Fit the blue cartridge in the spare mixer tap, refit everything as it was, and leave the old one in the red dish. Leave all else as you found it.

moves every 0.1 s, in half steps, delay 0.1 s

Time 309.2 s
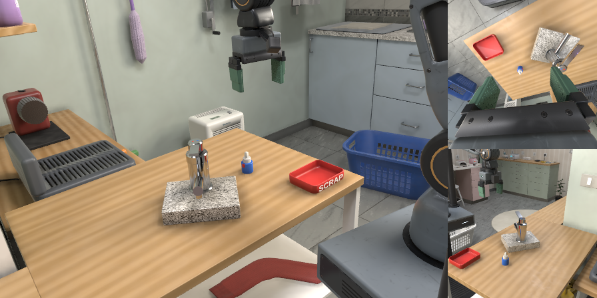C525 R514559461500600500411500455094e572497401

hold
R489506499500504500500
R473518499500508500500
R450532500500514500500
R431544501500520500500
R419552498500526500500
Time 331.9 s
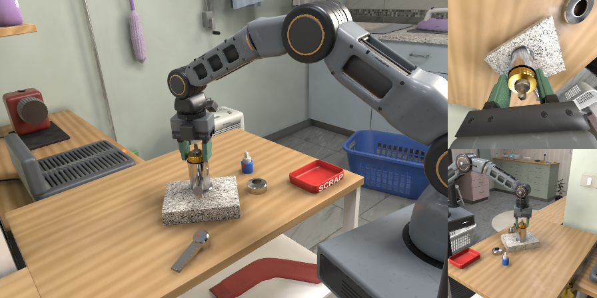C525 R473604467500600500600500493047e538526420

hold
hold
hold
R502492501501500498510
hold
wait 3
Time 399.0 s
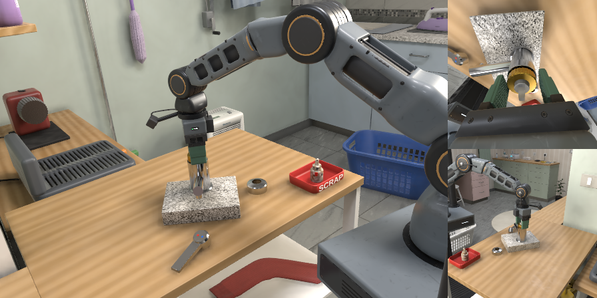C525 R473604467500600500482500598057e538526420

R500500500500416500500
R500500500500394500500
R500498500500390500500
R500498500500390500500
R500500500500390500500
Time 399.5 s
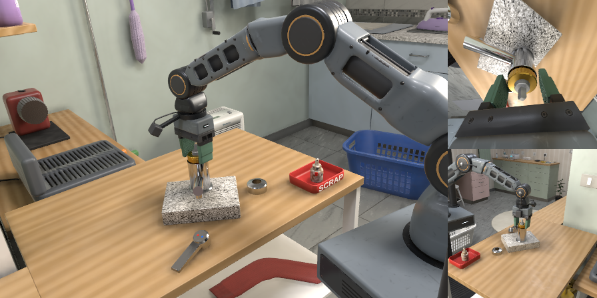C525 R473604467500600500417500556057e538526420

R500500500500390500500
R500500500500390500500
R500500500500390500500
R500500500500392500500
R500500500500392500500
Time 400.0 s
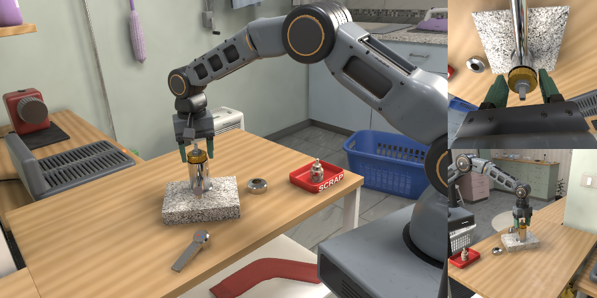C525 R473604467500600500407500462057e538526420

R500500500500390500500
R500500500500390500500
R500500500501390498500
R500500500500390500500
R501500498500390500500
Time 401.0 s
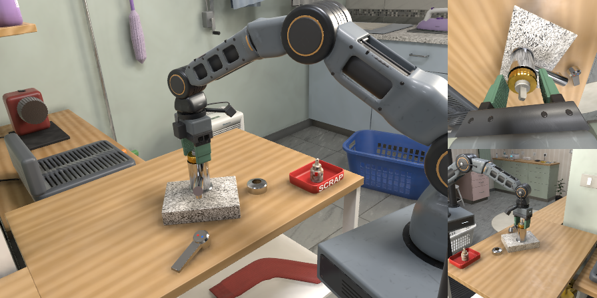C525 R473604467500600500570500429057e538526420

R500500500500390500500
R500500500500392500500
R500500500500398500500
R500500500500434500500
R500500500500474500500
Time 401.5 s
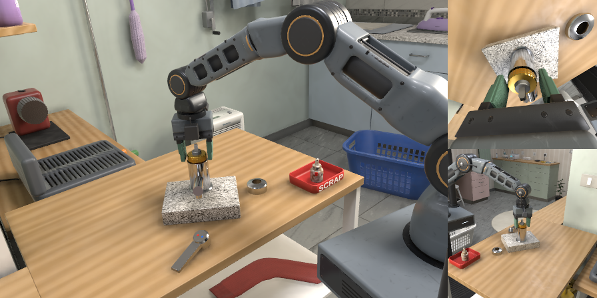C525 R473604467500600500599500514057e538526420

hold
R502498501500500500480
hold
R500500500
hold
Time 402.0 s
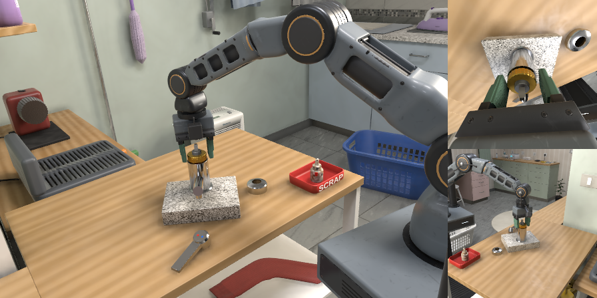C525 R473604467500600500598500519050e538526420

hold
hold
R502500501500508500500
R502500501500544500500
R502500501500584500500
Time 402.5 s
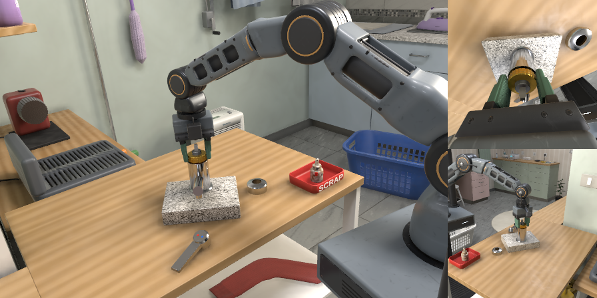C525 R473604467500600500600500507047e538526420

R500500500500606500500
R500500500500610500500
R500500500500612500500
R500500500500612500500
R500500500500610500500
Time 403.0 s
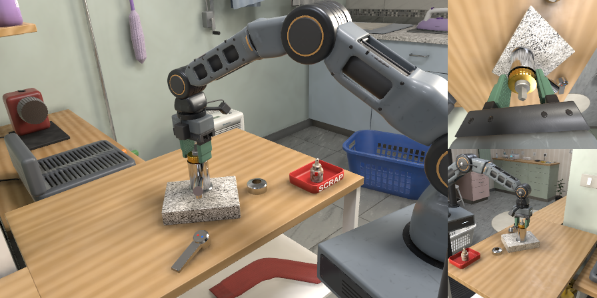C525 R473604467500600500562500421047e538526420

R500500500500610500500
R500500500500612500500
R500500500500612500500
R500500500500610500500
R502500501500610500500
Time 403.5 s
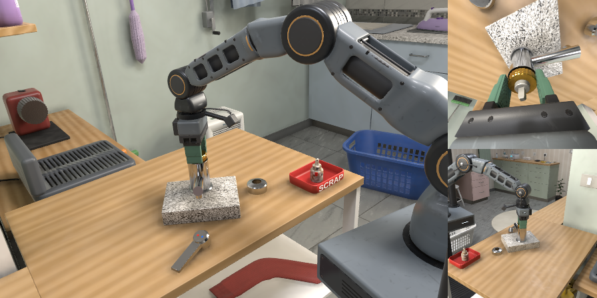C525 R473604467500600500468500405047e538526420

R502500501500610500500
R502500501500612500500
R502500501501612498500
R502500501501610498500
R502500501501610498500
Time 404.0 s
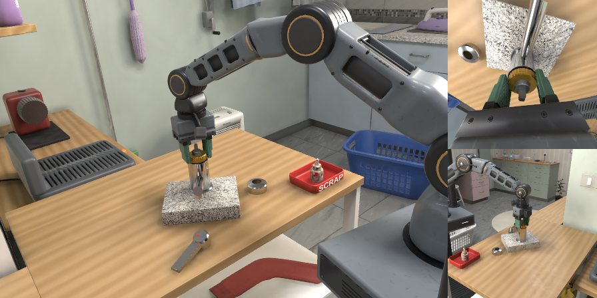C525 R473604467500600500403500475047e538526420

R502500501501612498500
R502500501501612498500
R502500501501610498500
R502500501500610500500
R502500501500610500500
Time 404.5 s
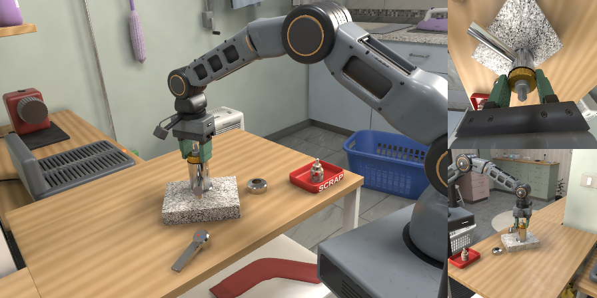C525 R473605467499600500426500567047e538526420

R502500501500612500500
R502500501500604500500
R502500501500566500500
R502500501500528500500
hold
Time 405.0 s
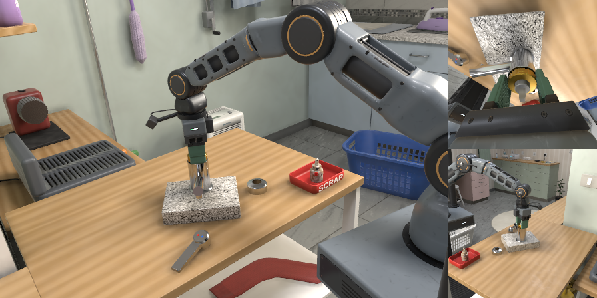C525 R473605467499600500484500599047e538526420

hold
R502500501500504500517
hold
hold
hold
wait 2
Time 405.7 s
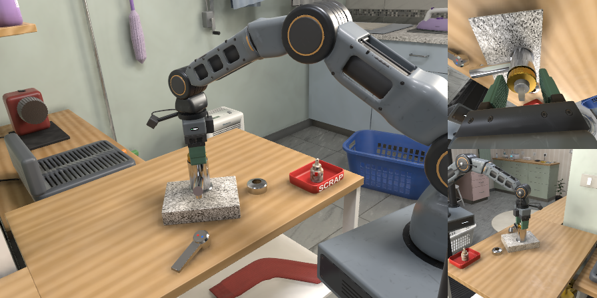C525 R473605467500600500486500599064e538526421

hold
hold
R498478499
R500452500500498500513
R509430500500482500500
R520428504500460500500
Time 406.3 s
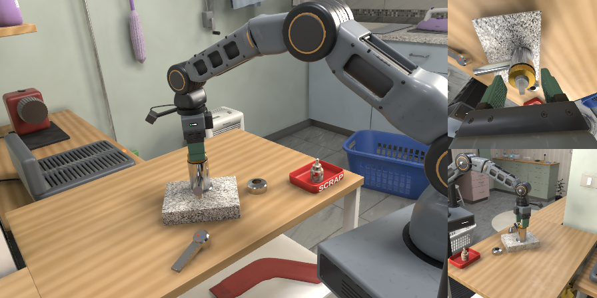C525 R473598467499600500484500599064e540523419

R545454509500432500500
R566488514499410497500
R576514515499400497500
R575524514500398500500
R573532513500398500500
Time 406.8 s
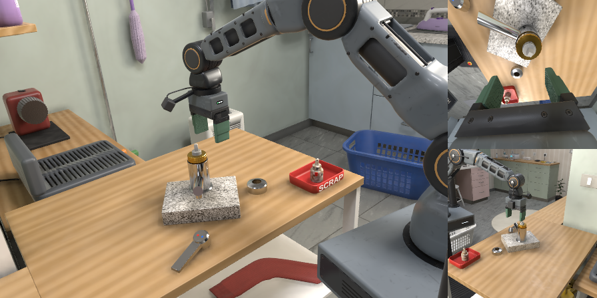C525 R487592470500600500424500565077e549514418

R570536514500396500500
R566542514498396499500
R564546513498396499500
R560552511500398500500
R556558511500398500500
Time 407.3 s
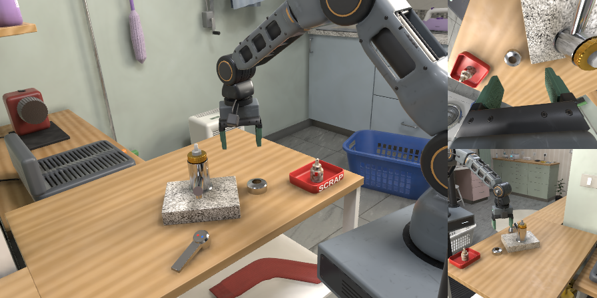C525 R505603473500600500402500479077e555512420

R548562508500398500500
R542564507500400500500
R529560505500410500500
R519554504501424498500
R511542501501442498500
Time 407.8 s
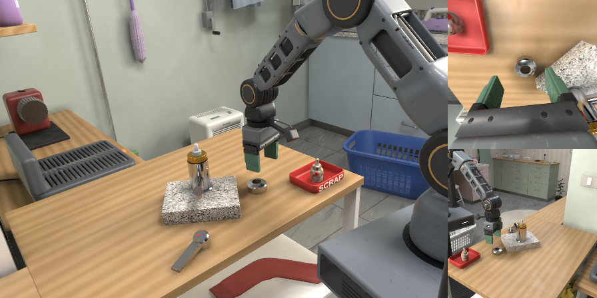C525 R515619475500600499452499412077e556515426

R506530501500460500500
R502518501500476500500
R500510500500488500500
hold
hold
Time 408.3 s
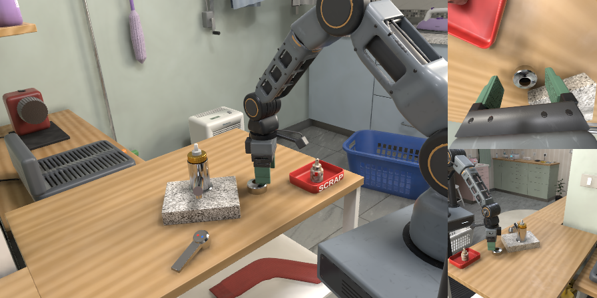C525 R516625475500600500477500403077e554517427

hold
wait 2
R492514502
R484530505
R476544505
R476544507502498501500
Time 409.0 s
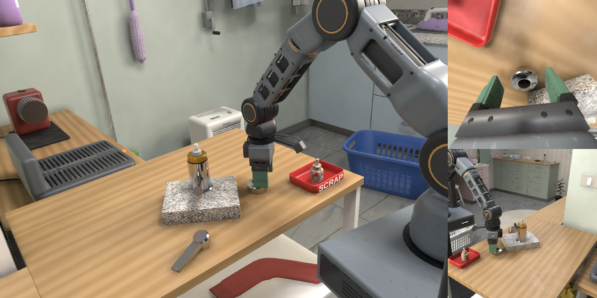C525 R513630476500600500477500403077e552521430

R479538504
R485526503
R493514501
hold
hold
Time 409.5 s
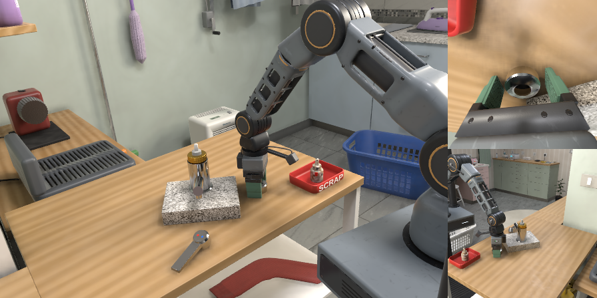C525 R510636477500600500478500402077e548526432

R500498500500500500467
hold
hold
hold
hold
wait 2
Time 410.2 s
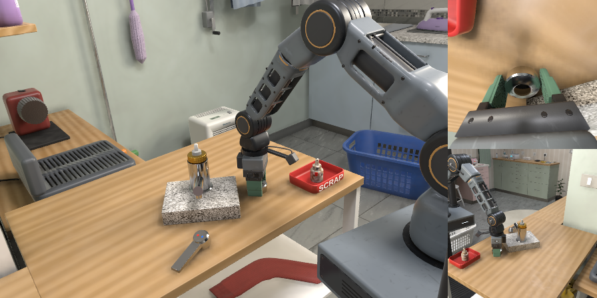C525 R510636477500600500478500402055e548526432

hold
hold
hold
R502480501500508500500
R500458500500518500500
R497428501500542500500
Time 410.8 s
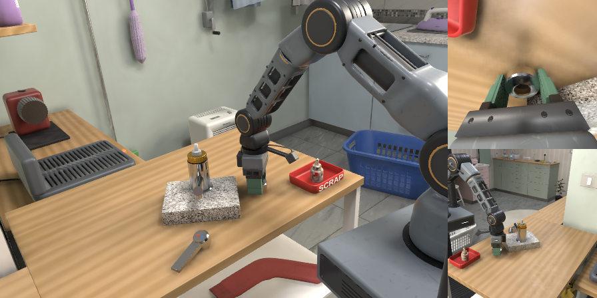C525 R510632477500600501472500404054e550524430

R494408499500566500500
R488396498500582500500
R481396494500586500500
R467398493500586500500
R457404490499586502500
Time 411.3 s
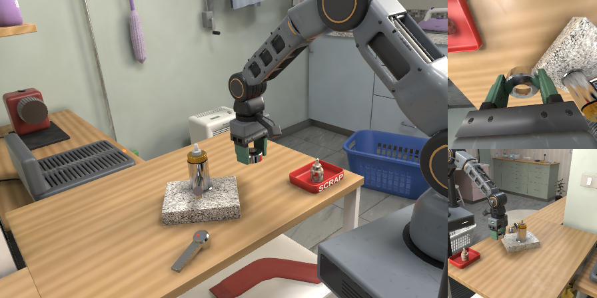C525 R506607476500600501418500443054e554513422

R442414486499586502500
R428428481500586500500
R414448477500586500500
R408468476500582500500
R414488477500574500500
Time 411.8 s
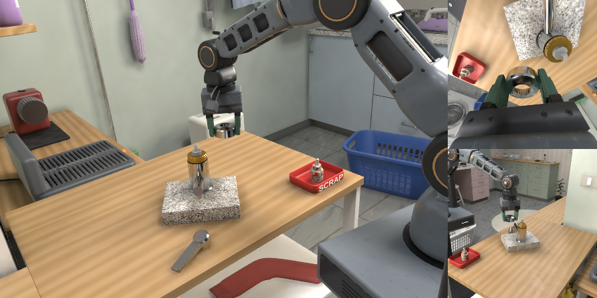C525 R487590471500600500401500516054e548515418

R426502481499564502500
R444510485499550502500
R460510489500536500500
R476506494500520500500
R489502499502508501500
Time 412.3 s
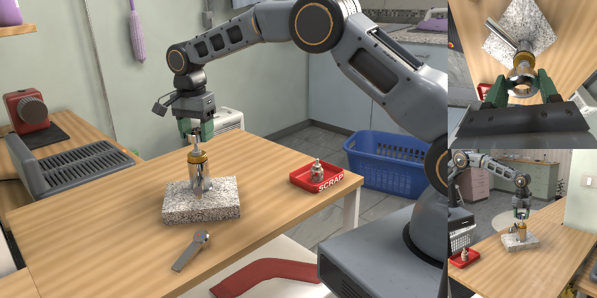C525 R473591467500600500415500553054e540523419

hold
R500500500
hold
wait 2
R500520500
R501540498
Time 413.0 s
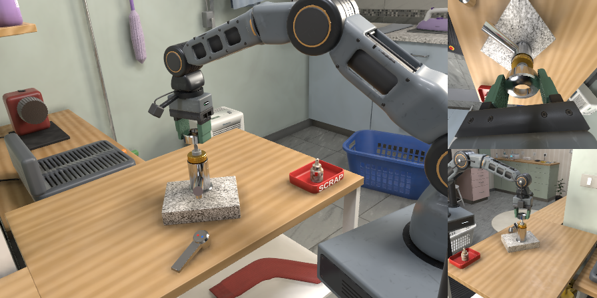C525 R473591467500600501416500554054e540523419

R501546498
R500538500499500502500
R500532500
R502528501
R500524500
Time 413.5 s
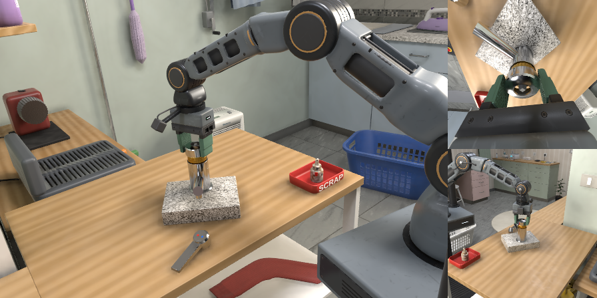C525 R473602467500600500416500554054e538525420

R500522500
R500514500
hold
hold
R500512500
R500522500
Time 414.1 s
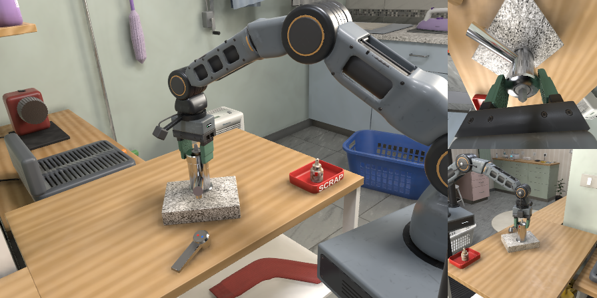C525 R473605467499600500416499554054e538526420

R500528500
R500534500
R501534498
hold
hold
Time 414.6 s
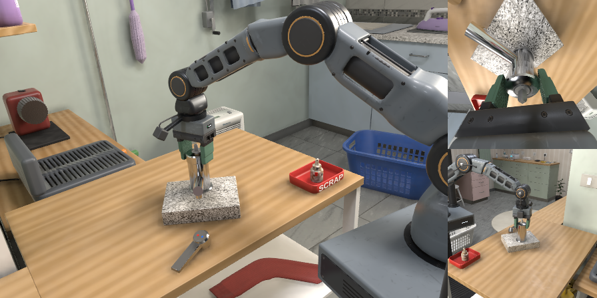C525 R473605467499600500416499554054e537527421

R501514498
R501498498
R501494498
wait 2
R501494498498502499516
hold
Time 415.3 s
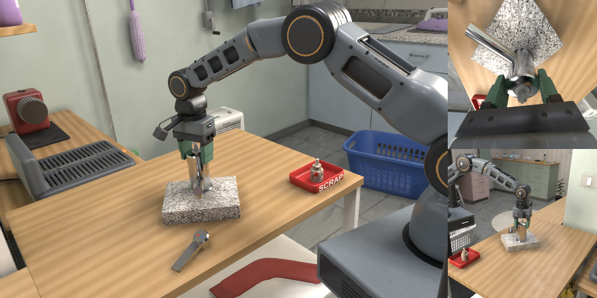C525 R473605467499600500416500554054e538526420

hold
hold
R500496500500502500500
hold
hold
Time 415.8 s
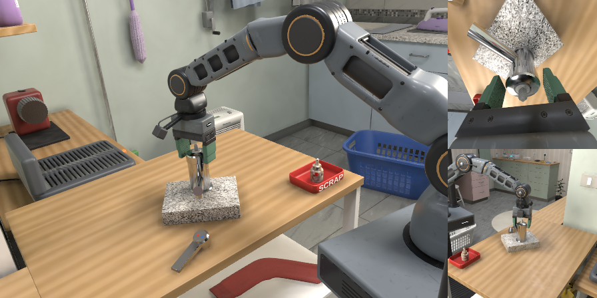C525 R473605467500600500416500554070e538526420

hold
R502476501
R501452498500500500490
R499424493503500499500
R499420481504500497500
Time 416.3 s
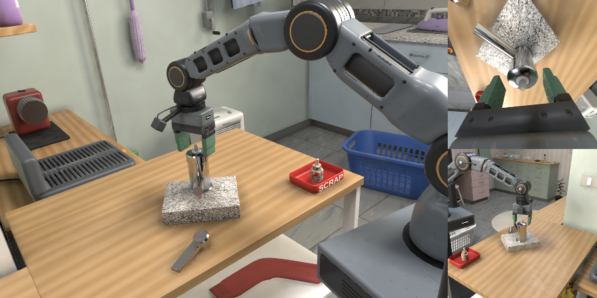C525 R473596466500600500416500554070e539523419

R497452448507500495500
R497496416509500491500
R496528400512500491500
R497540402512500491500
R497548407511502492500
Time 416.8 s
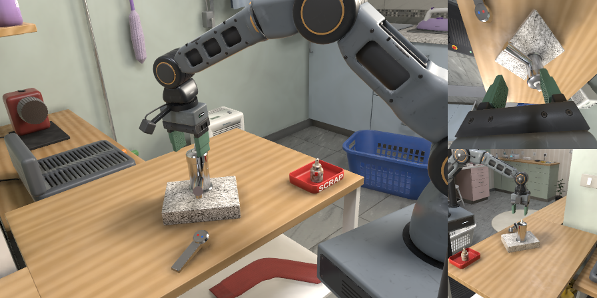C525 R472594447506599509416500555060e540515407

R494554408511502492500
R495558410514500492500
R499560412512500491500
R497566418511500492500
R498570426511500492500
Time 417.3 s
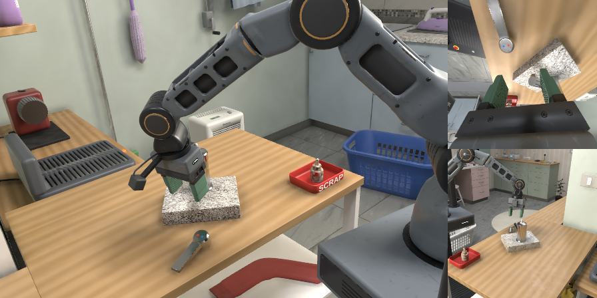C525 R471610424513597520417500555060e534517396

R497568439510500494500
R498562453508500493500
R499550472506500497500
R499538486504500497500
R500522496
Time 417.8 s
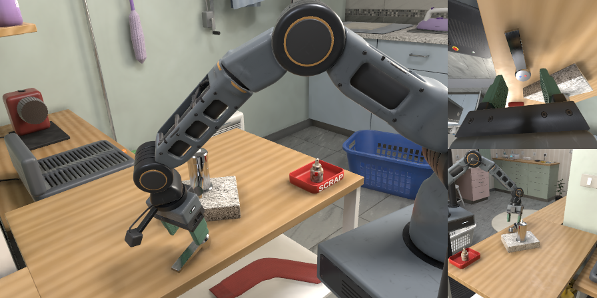C525 R471624413518595527417500556060e527524391

R501512498501500498500
hold
hold
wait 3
R508512511
R515524522500502500500
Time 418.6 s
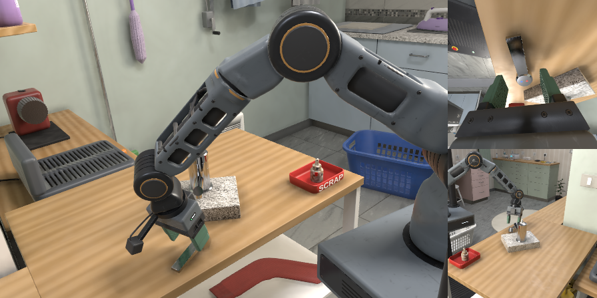C525 R471626413519594528417500556060e526525391

R522532531
R524534531
R519528527
R513520518
R506510510
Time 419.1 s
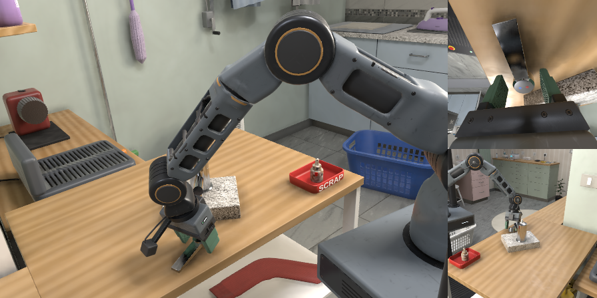C525 R476633420519594528417500556060e526528395

hold
hold
R501498498500500500467
hold
R500500500
hold
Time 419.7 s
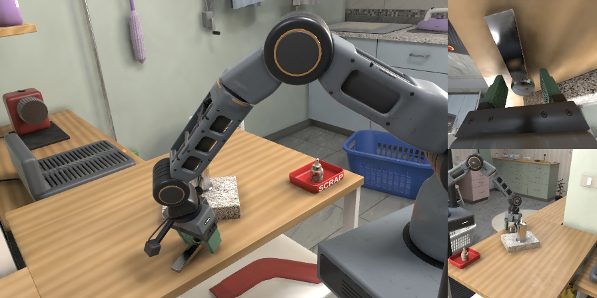C525 R476634421519594528417500556053e526528396

hold
hold
hold
hold
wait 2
R500478500499496502500
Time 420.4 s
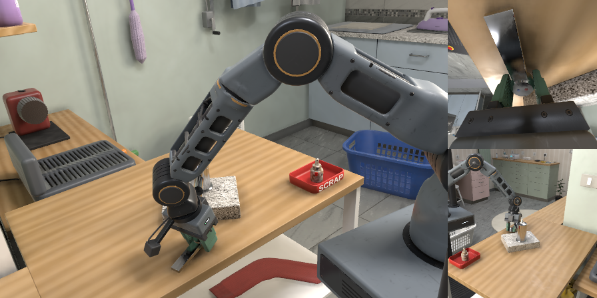C525 R476634421519594528417500556037e525528396

R499452502496490503500
R497422505490480506500
R496404511484468507500
R495394525482462508500
R496396539480460507500
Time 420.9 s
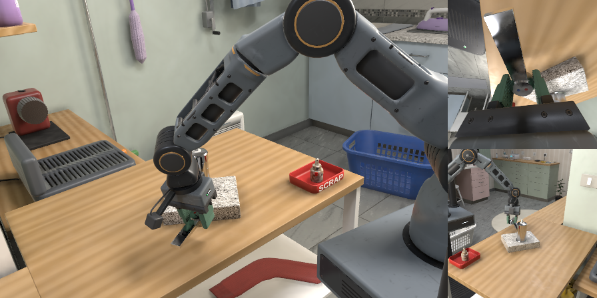C525 R476615423509597521407500537037e536515396

R494406556478460506500
R494414568479460504500
R495426579479460504500
R496440589480460503500
R495456600486470501500
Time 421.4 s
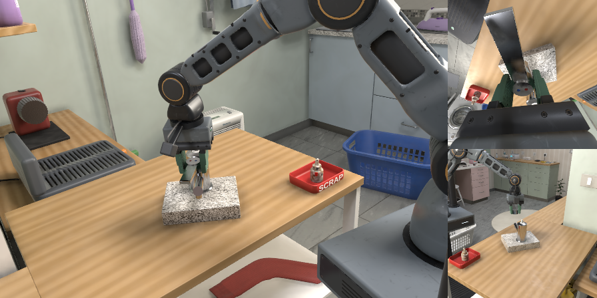C525 R474594441500600504400499503037e544511405

R495468603492484498500
R495482596497494498500
R496494585500498500500
R497504563
R499510543
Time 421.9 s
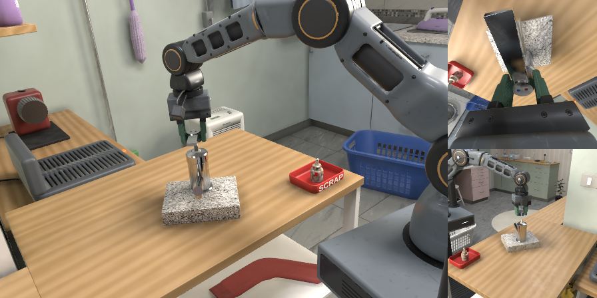C525 R473590464500600500400500495037e541521417

R499510522
R500506509
hold
hold
hold
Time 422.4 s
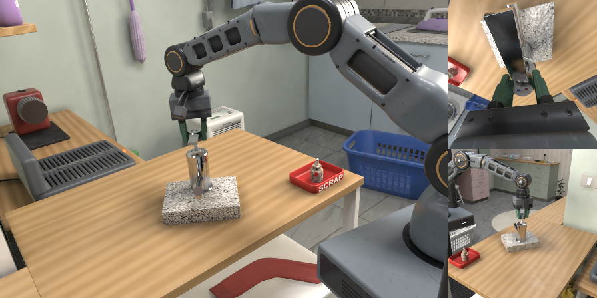C525 R473591467500600500400500495037e540523419

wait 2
R500510500
R500520500
R500524500
R500522500
R500522500
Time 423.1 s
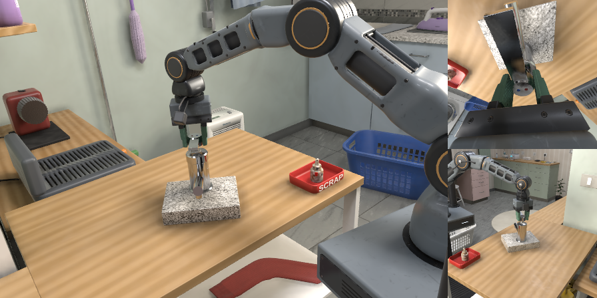C525 R473595467500600500400500495037e539524419

R500520500
R500512500
hold
hold
R500514500
R500524500
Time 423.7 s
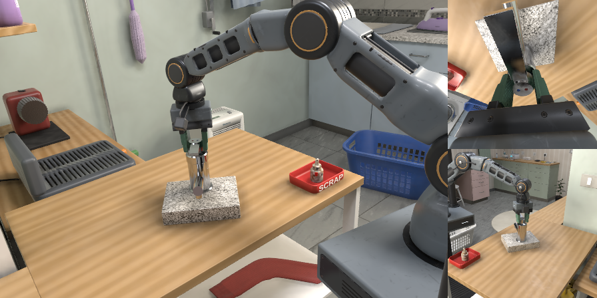C525 R473598467500600500400500495037e539524420

R500534500
R500540500
R500540500
hold
R500532500
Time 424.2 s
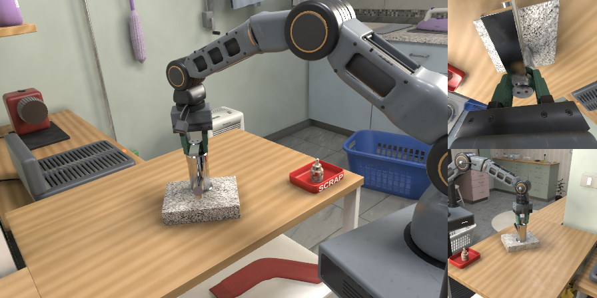C525 R473600467500600501400500495038e538525420

hold
hold
R500512500
R500498500
R500494500
hold
